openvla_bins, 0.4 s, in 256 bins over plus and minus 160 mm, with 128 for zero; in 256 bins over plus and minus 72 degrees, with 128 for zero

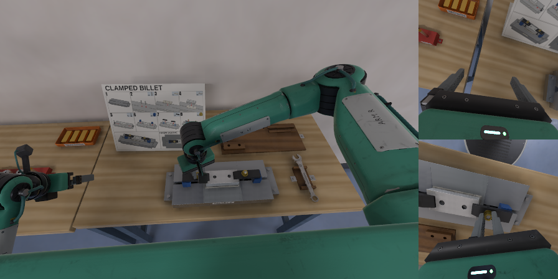R -42 125 643, 0 62 79, -90 34 -27, 17. L -453 132 578, -7 13 99, 99 -10 8, 110. Base. Head -4 52. Camera 1541, 0 -61 -79

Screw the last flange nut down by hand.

129 128 128 128 171 183 29 128 128 128 128 128 128 255 128 128 128 128 128
